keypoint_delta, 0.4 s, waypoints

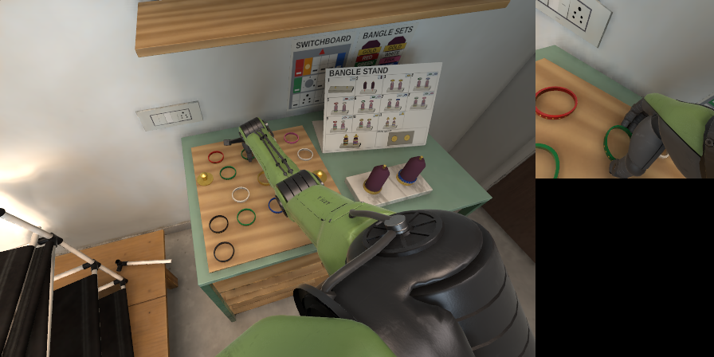R -72 685 644, 0 100 1, -14 -1 99, 56, tips 14 9 124, 21 80 125, 4 80 125, -12 76 122. Base. Head -37 53. Camera 707, 0 80 60, 100 0 0

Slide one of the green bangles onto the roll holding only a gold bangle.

R507467499496500515505500483t501509500i500495500m500497500r500500500 B500500500
